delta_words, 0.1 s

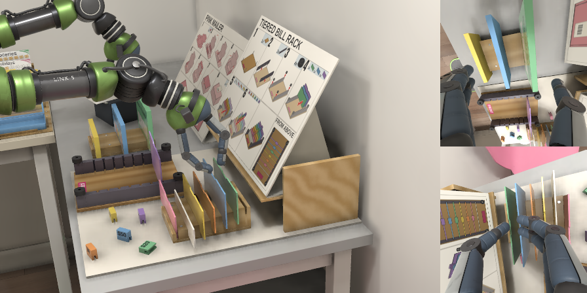R -42 548 1147, 40 89 -24, -91 34 -23, 12, tips 0 -15 145, 12 14 146, -12 14 147. L -271 526 1559, 0 100 0, 100 0 1, 126, tips 0 75 145, 12 -74 146, -12 -74 147. Base. Camera 691, -2 41 91, 100 5 0

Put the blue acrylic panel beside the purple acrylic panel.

R right 1 down 3 tipaway 0 close 1t500500500i500500500m500500500 L right 0t500500500i500500500m500500500 B500500500
